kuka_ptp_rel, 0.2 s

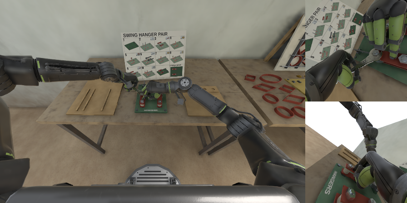R joints 52 29 -57 89 116 -48 -62, 475 46 43, 3 62 -79, 1 79 62, 0, tips 21 44 80, 17 51 125, 6 44 75, -10 40 66, -22 38 60. L joints 108 38 -122 98 69 -33 38, 567 124 30, 13 5 -99, -80 59 -8, 4, tips 17 -33 107, 18 -58 108, 7 -45 62, -10 -43 56, -22 -42 50. Torso joints 329. Base. Head 0 50. Camera 98 0 463, 64 0 -77, 0 -100 0

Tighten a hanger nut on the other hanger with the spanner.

L: PTP_REL {A1 0.01, A2 -0.25, A3 -0.12, A4 -0.91, A5 2.28, A6 1.13, A7 -3.29}
L: GRIP(0.0)
